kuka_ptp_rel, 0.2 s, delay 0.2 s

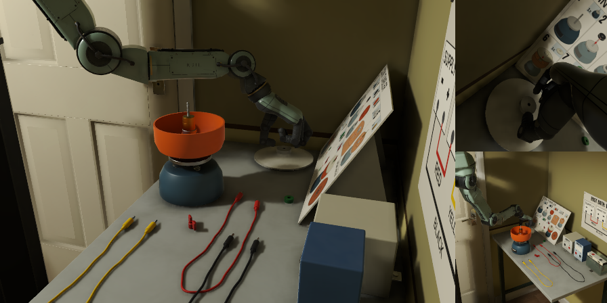R joints -33 24 64 -15 -54 26, 647 344 39, -1 0 -100, 98 21 -1, 29, tips 22 23 128, 22 90 130, 8 52 90, -14 48 80. Torso joints 758. Base. Camera 900 -730 485, -34 86 -38, 93 36 -1

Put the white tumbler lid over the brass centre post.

PTP_REL {A1 0.00, A2 0.21, A3 -1.02, A4 -0.18, A5 0.79, A6 0.29}
GRIP(29.5)
